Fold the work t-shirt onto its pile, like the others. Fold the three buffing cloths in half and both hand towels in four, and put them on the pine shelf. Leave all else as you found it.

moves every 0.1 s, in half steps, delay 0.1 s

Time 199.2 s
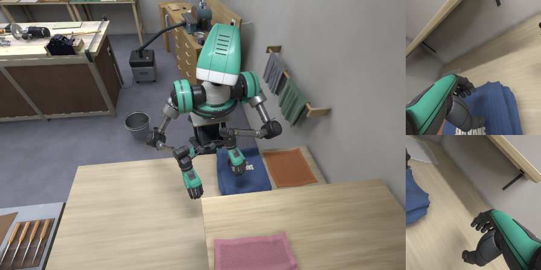C550 R499739357502600495552495415056t515511625i521582626m504582625r487583622l473585609e432736430 L547739386502600495448505585055t515488624i521418625m504418625r487418621l472415609e605719439

B490504515
B499502510
B501504518
B501507530
B502510540
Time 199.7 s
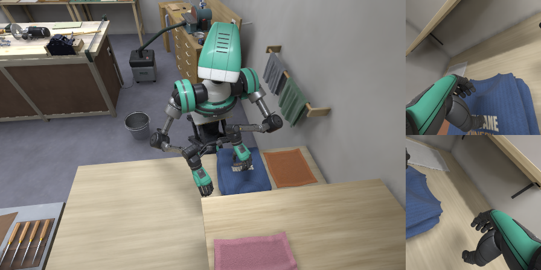C550 R510741358503600496558495419056t515511625i521582626m504582625r487583622l473585609e439736430 L556740391503600496442505581055t515488624i521418625m504418625r487418621l472415609e611719453

B502512550
B502514559
B503515566
B504517572
B503518576
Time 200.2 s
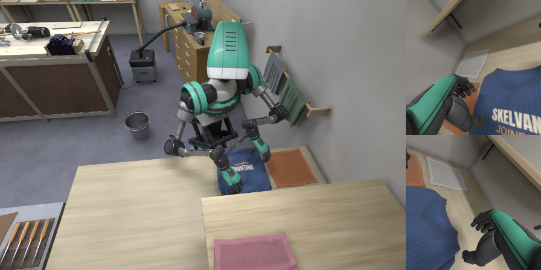C550 R548740362504600497574495433056t515511625i521582626m504582625r487583622l473585609e462736417 L586740404504600496426505567055t515488624i521418625m504418625r487418621l472415609e625719474

B503518577
B503518576
B503517574
B503516570
B503515564
